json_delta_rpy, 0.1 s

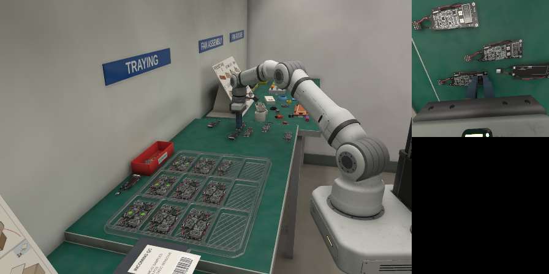R 373 -641 893, 0 0 -100, 35 94 0, 12. Base. Camera 490 873 1410, 3 -93 -35, -100 -2 -3

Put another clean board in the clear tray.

{"arm": {"position": {"x": 0.0, "y": -0.1, "z": 7.4}, "grip": 0.08}}
